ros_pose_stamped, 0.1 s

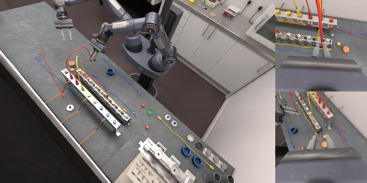R 546 -358 243, 32 64 -69, 90 -44 1, 32. L 507 -158 201, 71 5 -71, 7 -100 -1, 11. Base. Camera 905 463 956, -49 -24 -84, -67 72 18
right_pose: {position: {x: 0.5457, y: -0.3583, z: 0.2431}, orientation: {x: -0.780, y: -0.488, z: -0.333, w: 0.204}}
right_gripper: {position: 0.0323}
left_pose: {position: {x: 0.5072, y: -0.1583, z: 0.2007}, orientation: {x: -0.923, y: -0.030, z: -0.383, w: 0.016}}
left_gripper: {position: 0.0113}
base: {forward: 0.0000, left: 0.0000, turn_left: 0.000}

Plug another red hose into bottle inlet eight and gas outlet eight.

right_pose: {position: {x: 0.5212, y: -0.3762, z: 0.2440}, orientation: {x: -0.780, y: -0.489, z: -0.331, w: 0.205}}
left_pose: {position: {x: 0.5306, y: -0.1769, z: 0.1828}, orientation: {x: -0.923, y: -0.029, z: -0.384, w: 0.014}}
left_gripper: {position: 0.0003}
base: {forward: 0.0000, left: -0.0001, turn_left: 0.000}
